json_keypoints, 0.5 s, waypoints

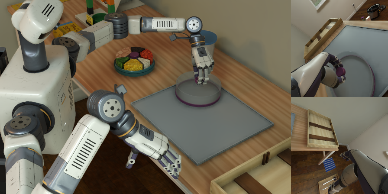R 437 -331 334, 0 0 -100, 100 0 0, 96, tips 15 -12 123, 21 106 124, 4 106 125, -13 107 122, -28 104 102. L 565 440 84, 0 0 -100, -42 91 0, 25, tips 15 -27 124, 24 -67 125, 5 -68 125, -10 -40 62, -21 -39 56. Base. Camera 507 -1153 1156, -8 80 -59, 100 10 -1
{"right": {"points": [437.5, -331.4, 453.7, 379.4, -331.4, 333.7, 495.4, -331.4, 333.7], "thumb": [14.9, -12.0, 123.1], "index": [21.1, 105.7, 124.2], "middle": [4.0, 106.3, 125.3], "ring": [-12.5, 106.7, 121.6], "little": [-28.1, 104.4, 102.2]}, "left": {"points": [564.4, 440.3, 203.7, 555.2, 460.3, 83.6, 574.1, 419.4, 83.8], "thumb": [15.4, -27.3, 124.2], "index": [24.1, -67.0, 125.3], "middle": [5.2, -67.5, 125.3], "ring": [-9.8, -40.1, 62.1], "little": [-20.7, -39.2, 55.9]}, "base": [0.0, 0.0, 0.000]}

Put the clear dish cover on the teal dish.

{"right": {"points": [437.3, -331.5, 453.7, 379.3, -331.5, 333.7, 495.3, -331.5, 333.7]}, "left": {"points": [504.0, 482.4, 262.5, 498.0, 495.6, 142.4, 510.5, 468.5, 142.5], "thumb": [20.1, -68.1, 104.8], "index": [20.7, -45.5, 117.6], "middle": [4.9, -46.5, 115.7], "ring": [-9.7, -40.6, 57.9], "little": [-20.9, -39.8, 52.7]}}
